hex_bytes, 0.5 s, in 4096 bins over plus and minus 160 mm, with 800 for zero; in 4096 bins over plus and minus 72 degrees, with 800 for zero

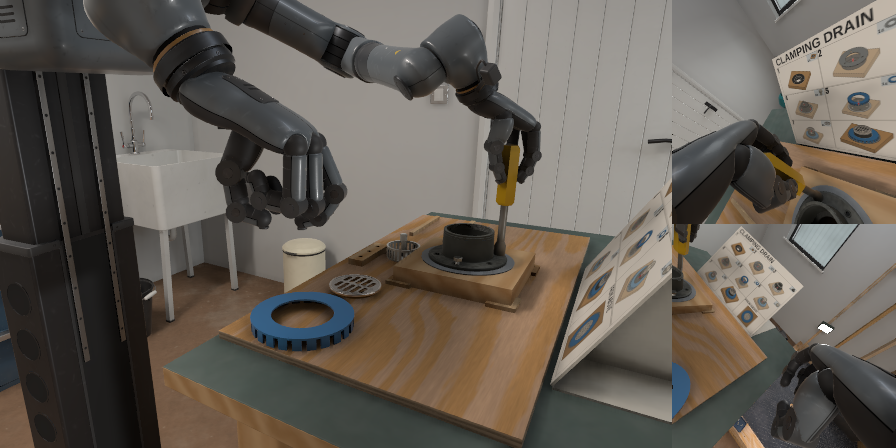R -48 115 389, 0 100 0, 96 0 -27, 9, tips 17 29 107, 25 64 109, 6 44 75, -13 40 67. L 282 127 745, 1 100 0, -95 1 -30, 18, tips 18 -30 122, 25 -61 123, 6 -67 124, -13 -40 64. Base. Camera 319, 0 27 96, 100 0 0

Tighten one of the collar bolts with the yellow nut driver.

800800800800800800E848008008008008008008008008008008008007FA85981E7F37F7E3FF787FF8038097FF80E7FD8008137F77FF7FF7CE800800800
